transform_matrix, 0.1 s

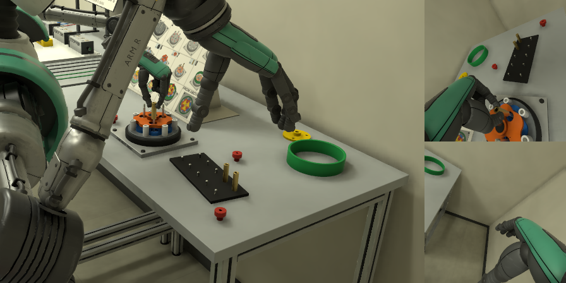R 342 -415 1214, 0 0 -100, 100 0 0, 96, tips 15 -12 123, 21 106 124, 4 106 125, -13 107 122, -28 104 102. L 405 294 967, 1 -2 -100, -81 58 -2, 2, tips 15 -34 124, 16 -57 125, 7 -45 63, -10 -42 56, -22 -42 51. Base. Camera 88 -1000 1469, 32 85 -41, 94 -32 7
right matrix: -0.001 1.000 0.000 0.342 1.000 0.001 0.001 -0.415 0.001 0.000 -1.000 1.214; gripper: 0.096; thumb: 0.015 -0.012 0.123; index: 0.021 0.106 0.124; middle: 0.004 0.106 0.125; ring: -0.013 0.107 0.122; little: -0.028 0.104 0.102
left matrix: -0.581 -0.814 0.012 0.405 -0.814 0.581 -0.018 0.294 0.008 -0.020 -1.000 0.967; gripper: 0.002; thumb: 0.015 -0.034 0.124; index: 0.016 -0.057 0.125; middle: 0.007 -0.045 0.063; ring: -0.010 -0.042 0.056; little: -0.022 -0.042 0.051
base: 0.000 0.000 0.000

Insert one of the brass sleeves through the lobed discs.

right matrix: -0.001 1.000 0.000 0.342 1.000 0.001 0.000 -0.415 0.000 0.000 -1.000 1.213
left matrix: -0.580 -0.814 0.012 0.405 -0.814 0.580 -0.017 0.293 0.007 -0.020 -1.000 0.954; gripper: 0.000; thumb: 0.016 -0.045 0.121; index: 0.018 -0.047 0.122; middle: 0.006 -0.045 0.063; ring: -0.011 -0.042 0.057; little: -0.021 -0.041 0.052
